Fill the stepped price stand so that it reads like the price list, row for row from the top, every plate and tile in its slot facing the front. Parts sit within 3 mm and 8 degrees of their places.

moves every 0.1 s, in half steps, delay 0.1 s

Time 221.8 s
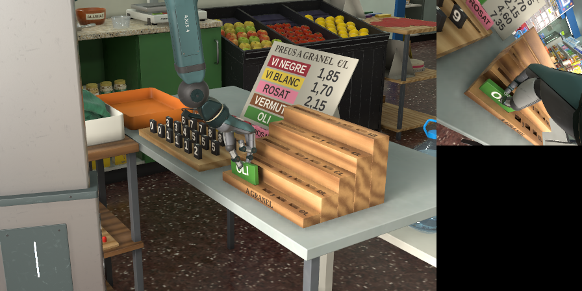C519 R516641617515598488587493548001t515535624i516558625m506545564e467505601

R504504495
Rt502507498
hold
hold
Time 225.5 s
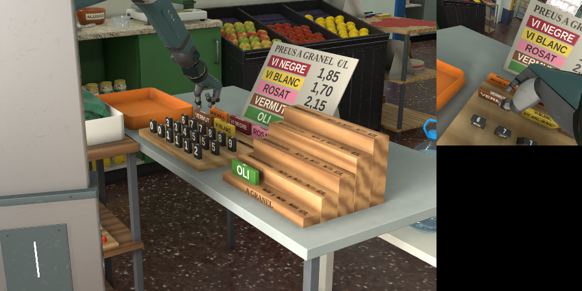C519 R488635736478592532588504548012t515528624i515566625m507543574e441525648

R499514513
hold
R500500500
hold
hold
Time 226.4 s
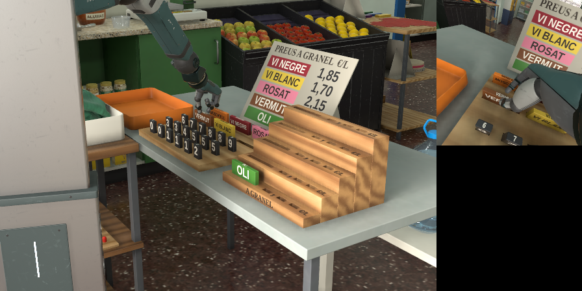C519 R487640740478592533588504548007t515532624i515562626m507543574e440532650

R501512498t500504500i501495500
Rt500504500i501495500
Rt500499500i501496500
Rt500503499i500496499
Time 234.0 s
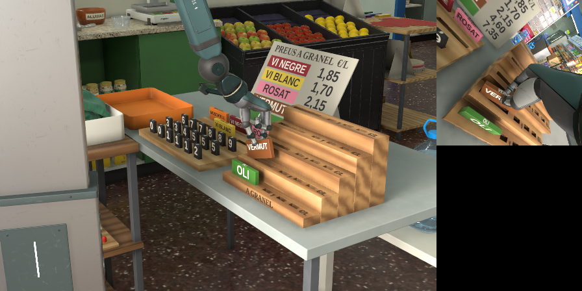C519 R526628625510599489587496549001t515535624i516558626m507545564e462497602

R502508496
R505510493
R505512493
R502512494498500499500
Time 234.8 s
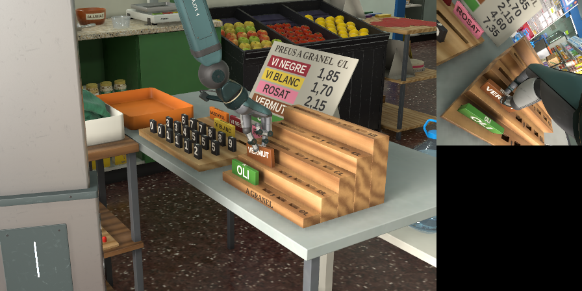C519 R527632623512599488587496549001t515535624i516558626m507545564e464500601

hold
hold
hold
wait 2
Rt501505499i500495499
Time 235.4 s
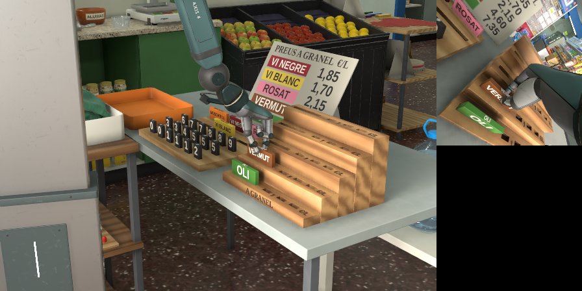C519 R527633623513598488587495549001t515535624i516558626m507545564e465501601

R499500497t500501500i500499500
Rt500498500i500502500
R497498497t500496500i500504500
R496486498t500492499i499508499m500500502
R496470500i499508499m500499505
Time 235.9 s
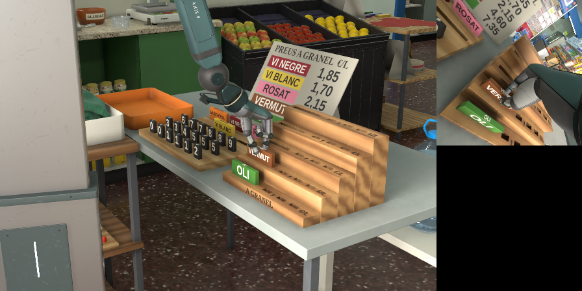C519 R527633622513598488587495549004t515533625i516560626m507545564e465501601

R488452502t500496500i499505500m500499504
R481438510501500503500m500498505
R467440532507500505500m499498504
R455456557510502506500
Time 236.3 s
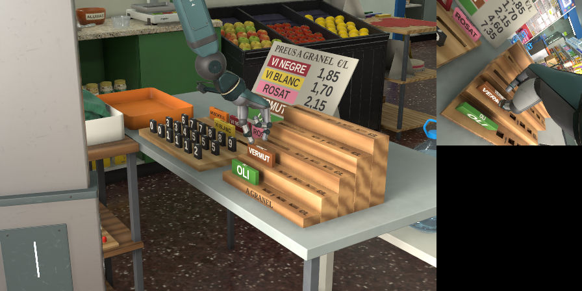C519 R525624623512599488587495549013t515527624i515567626m507543568e459493600

R458486582514502508500m500500502
R473512597516502509500m500501502
R496524606516500509500
R510526608514500508500
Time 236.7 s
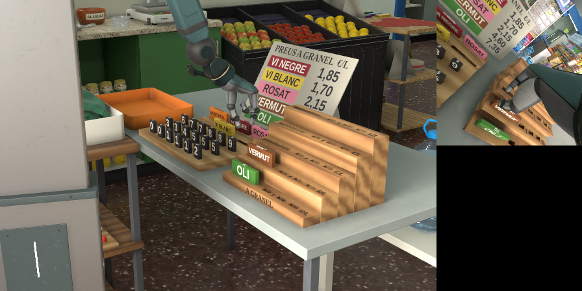C519 R517620638508600497588495548013t515527624i515567626m507542572e454490606

R523524607512500507500m500501502
R530522605513502505500
R538522604511502505500
R538522602509500504500
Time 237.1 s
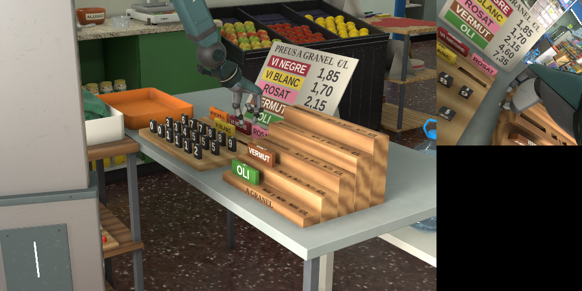C519 R521625660502600506588495547013t515527624i515567626m506543574e457499616

R538524602509500504500
R540528598510500502500
R536530586508500501500
R530532570506500502500
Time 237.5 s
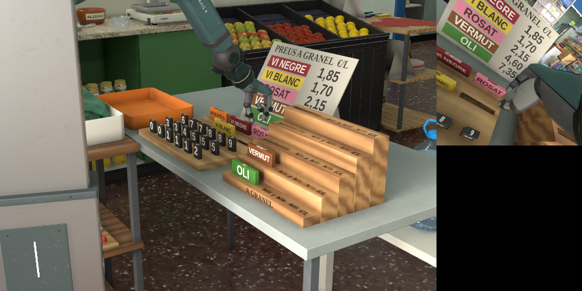C519 R528629678499599511589496546013t515527624i515567626m507543574e459512625

R519530549
R510526528503500499500
R504516512
hold
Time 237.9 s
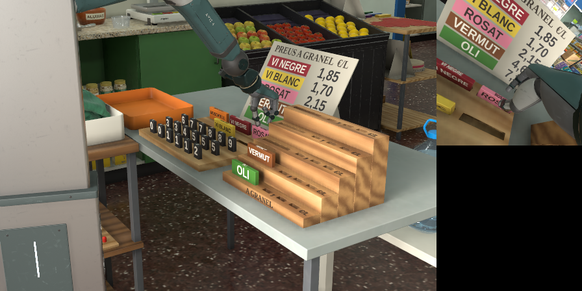C519 R534636692497599514589496546013t515527624i515567626m507543574e461524629

hold
hold
hold
R503510499t500505500i501493500
R503522499
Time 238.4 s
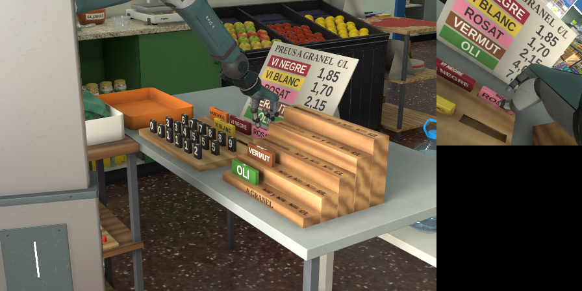C519 R534637692498599515589495546013t515527625i515567626m507543574e461525630

R501528498t500505500i501493500
R500522500t500505500i501493500
R500512500t500505500i501493500
Rt500505500i501493500
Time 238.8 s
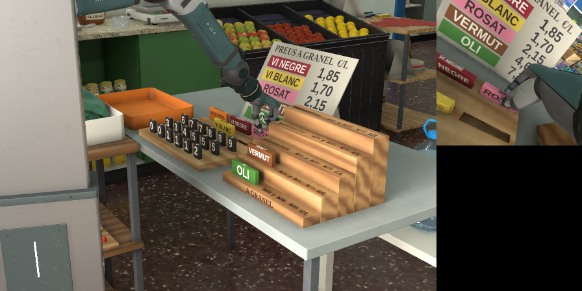C519 R534642692498599515589495546003t515533625i516559626m506543574e462529630

Rt500502499i500495498
Rt501506498i501492497m500500498
Rt501508497i501491496m500500497
Rt501510497i501495497
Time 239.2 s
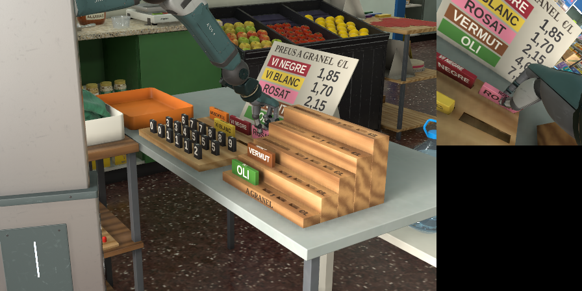C519 R534642692498599515589495546002t515532625i516554626m506543573e462529630

Rt501510497m500500497
R498496499m500500497
R500486500
R500472500i501492498m500500497
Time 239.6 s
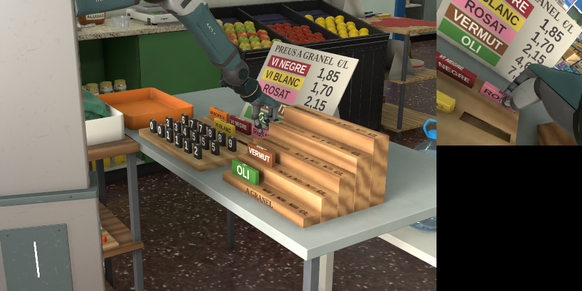C519 R534641692498599515589495546001t515534624i516556626m507543570e462529630

R500460500
R500440496m500500497
R497424490
R495408481498500499500m500500497
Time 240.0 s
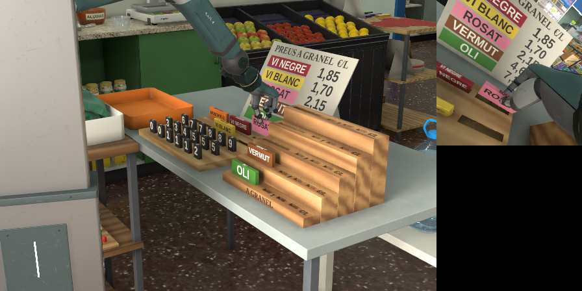C519 R534632691498599515589495546001t515534624i516556626m507544567e461523629

R493404469
R488408450496500498500
R484422433494500498500t501507498m500501499
R481446414491500496500
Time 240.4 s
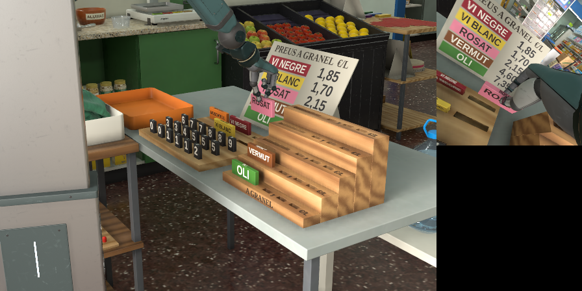C519 R532613684500599513589494546001t515534624i516556626m507544564e456506624

R477472402491500496500
R478490396489500495500
R480500395489500495500
R488504391487500495500
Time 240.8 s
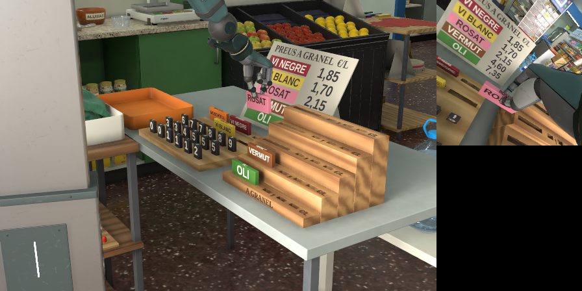C519 R528608664503600507588494546002t515534624i516556626m507545564e452492614

R497506391487500495500
R513506395486500492500
R527506401486500492500
R540512417486500492500
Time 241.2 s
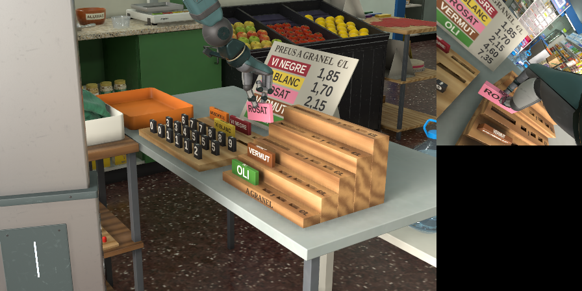C519 R528609642509600498588493547002t515534624i516556626m507545564e452487606

R543518438489500495500
R536524465493500497500
R524524484
R513516495
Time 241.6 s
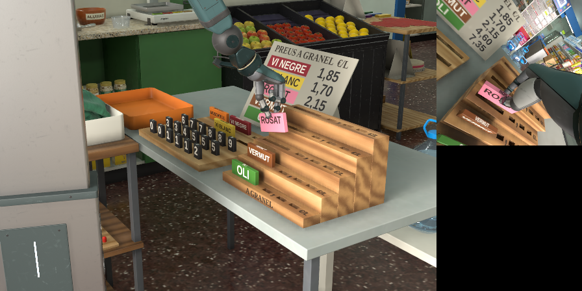C519 R536613631512599492588493548002t515534624i516556626m507545564e456490601

hold
hold
hold
hold
R501508498498498499500
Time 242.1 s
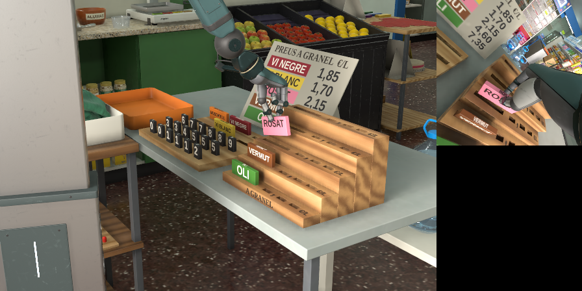C519 R537614631512599492588493547002t515534624i516556626m507545564e458492601

R501516498496496498500
R503522499
R500520500
R500514500
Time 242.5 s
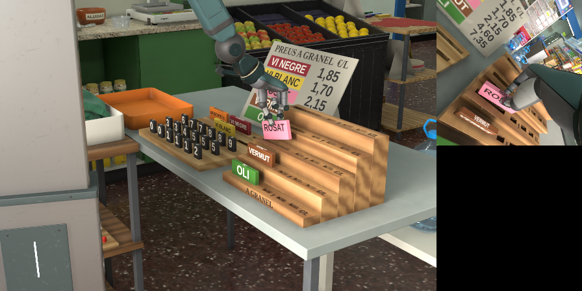C519 R537617630513599490587494549002t515534624i516556626m507545564e460494602

hold
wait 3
R497500501
R497504503
R498508506
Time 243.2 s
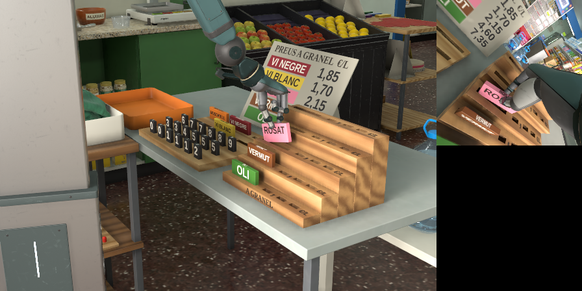C519 R537619631513599490587494549002t515534624i516556626m507545564e460495602

R497510507499500502500
R498510504
R502510496
R502510494498500499500
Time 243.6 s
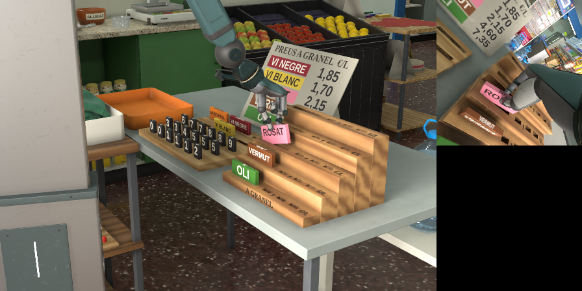C519 R537620632512599490587494549002t515534624i516556626m507545564e461496603

R504510495
R502510494
R503510493499500497500
R503510493
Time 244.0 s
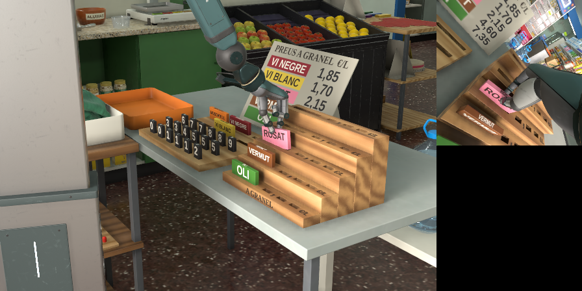C519 R538622630512599490587494549002t515534624i516556626m507545564e462498602

R504506495
hold
hold
hold
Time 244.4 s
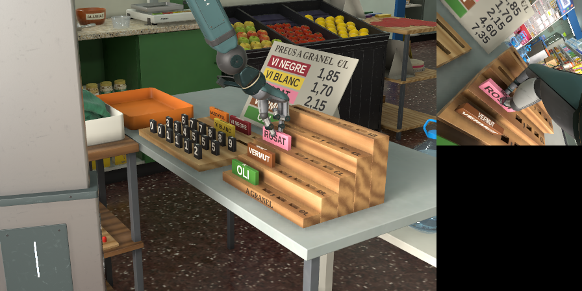C519 R538623629513599489587494549002t515534624i516556626m507545564e463499602

hold
R498500499t500504499i501495498
Rt500501500i500499500
R499500497t500498500i500502500
R499496497t500496500i499504500
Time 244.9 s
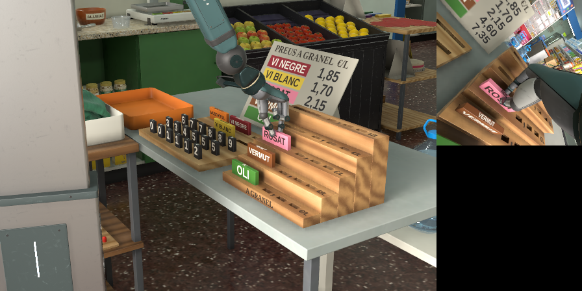C519 R538623629513599489587494549002t515534624i516556626m507545564e463499602

R496486498t500491500i499511499m500500502
R493474501t500491500i499511499m500501504
R485462515503500503500t500497500i499507499m500500505
R476456533505500504500t500501500i500502500m500500504
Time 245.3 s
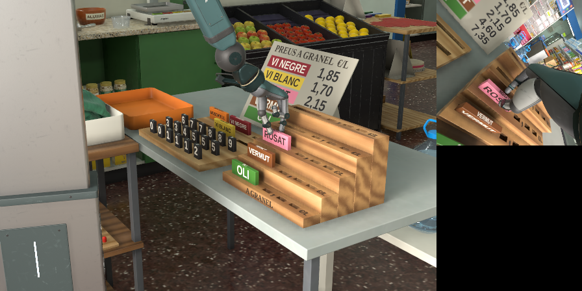C519 R537621629514599489587493550014t515526624i515565626m507545565e461496602

R468466558509500506500i500499500m500497505
R463484580512500507500m500498504
R461504594513502510500m500499504
R462516599515502511500
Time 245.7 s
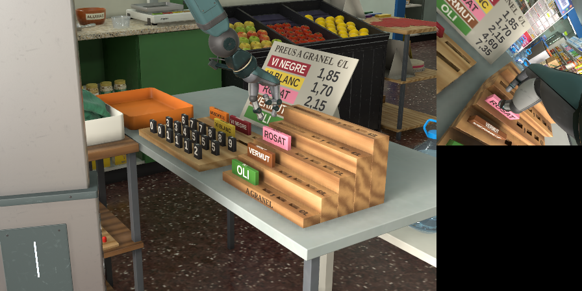C519 R531614640510599495587494549013t515527624i515567625m507543571e456491605

R461522601516502509500
R461524601514500508500m499501501
R462526599514500508500
R462526599514502508500
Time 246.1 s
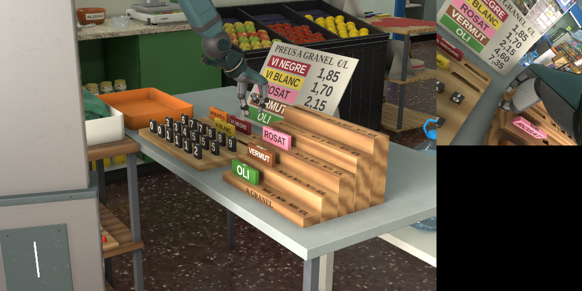C519 R523618660503600505588495548013t515527624i515567625m507543573e455495615

R462526599514502508500
R462526599514500508500
R462526599514500508500
R462526599514502508500
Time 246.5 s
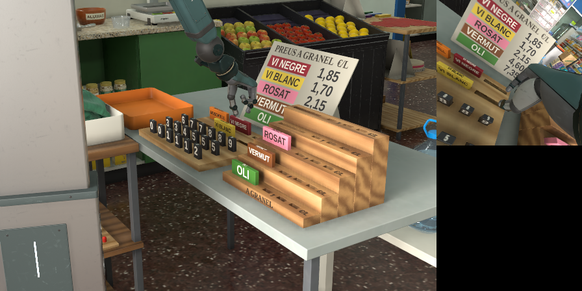C519 R516624681497599515588496547014t515527624i515567625m506543574e453502625

R463530597514500508500
R464532593513500505500
R467532581511500505500
R473532567509500504500
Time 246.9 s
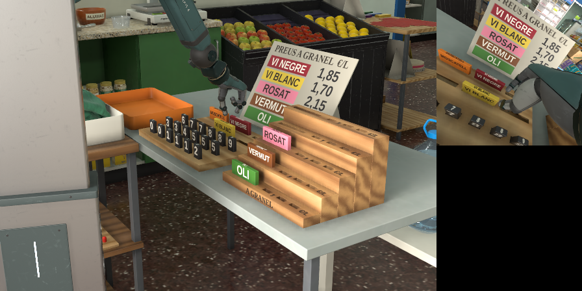C519 R508630701492597524589496546014t515527624i515567625m506543574e451511634

R482530544507500503500
R489528526
R495516511
hold
